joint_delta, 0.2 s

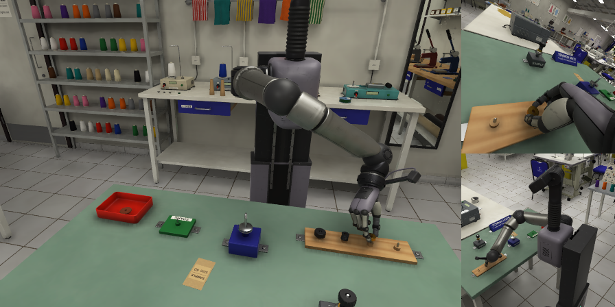R joints 96 -14 59 84 63 86 -13, 478 151 40, 34 22 -91, 59 -81 3, 8, tips 13 24 104, 13 53 105, 5 37 55, -8 35 49. Torso joints 816. Base. Camera 1029 -161 501, -91 -5 -42, -5 100 0

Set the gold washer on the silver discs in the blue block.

R543538526554523526509492t500506499i501493498m500500500r500500500 B500500500
